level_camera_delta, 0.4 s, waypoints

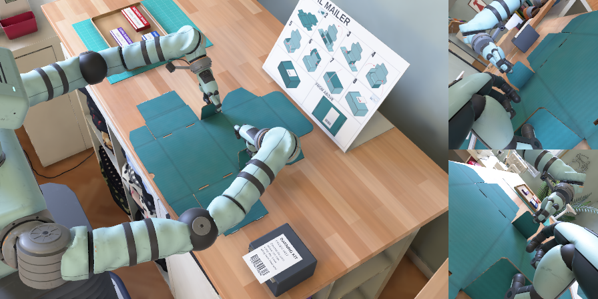R 54 1048 860, -13 96 23, -50 -26 82, 21, tips 12 18 88, 13 68 91, 5 37 63. L -33 1049 1003, 14 97 -22, -50 26 83, 21, tips 12 -19 88, 13 -68 91, 5 -37 62. Base. Camera 1108, 0 78 63, 100 0 0

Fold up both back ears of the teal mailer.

R489534524508500506509t503491502i500501501m501500500 L516534479491500496509t503509502i499500500m500500500 B501500500
